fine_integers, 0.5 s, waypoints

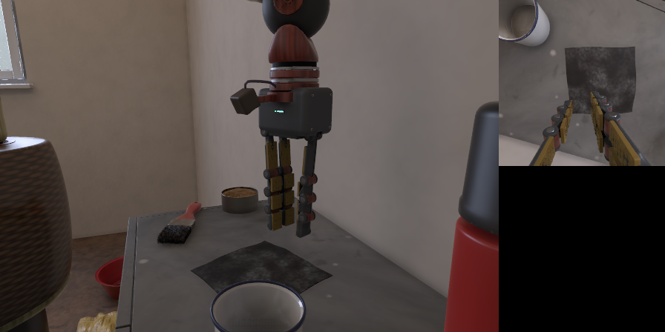R 137 -672 99, 0 2 -100, 39 92 2, 30. Camera -285 -832 272, 86 46 -21, 47 -88 -3
13709,-67177,9950,6292,30771,289,3003

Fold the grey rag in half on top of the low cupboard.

11337,-69049,4282,6390,30753,55,3005
